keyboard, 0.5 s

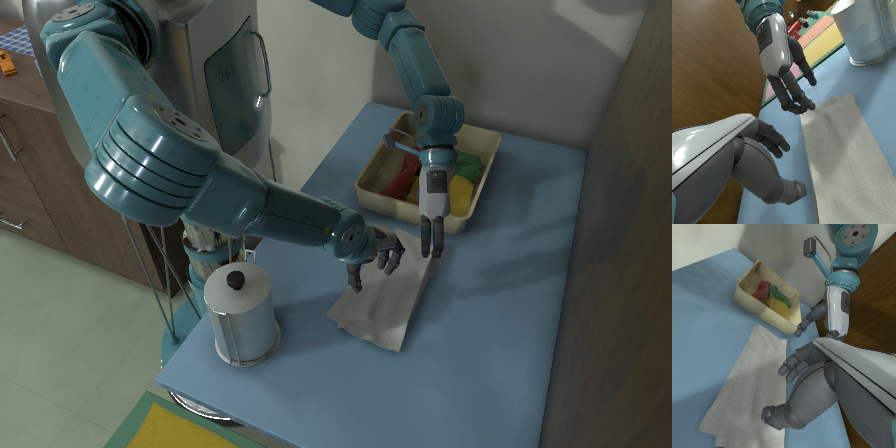R 59 681 576, 0 100 0, 73 0 69, 50, tips 15 14 124, 21 80 125, 4 80 125. L 167 680 661, 5 100 -4, 4 4 100, 49, tips 15 -15 125, 22 -79 126, 4 -79 126. Base. Camera 1582, 0 70 72, 100 0 0

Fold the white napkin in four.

R> a2 w1 q2 L> a1 r1 s1 e2 z4
